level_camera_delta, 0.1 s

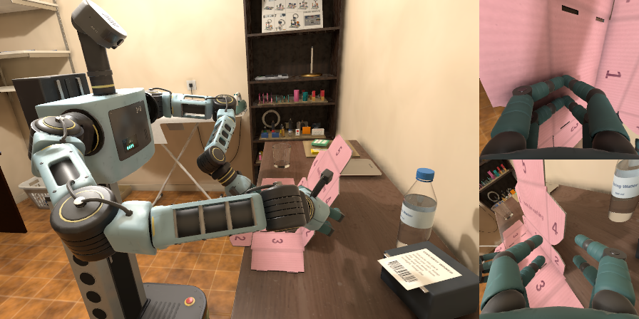R 163 345 546, 49 48 72, 65 34 -67, 46, tips 19 -31 131, 19 31 131, -19 31 131, -19 -31 131. L 30 460 744, 61 79 -9, 78 -62 -12, 0, tips 19 10 133, 19 0 126, -19 2 127, -19 12 133. Base. Camera 1270, -2 36 93, 100 7 0

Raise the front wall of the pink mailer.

R462502500470492509510t500494500i500507500m500507500r500493500 L493484510500500501516t500508498i500482505m500481504r500506498 B500500500
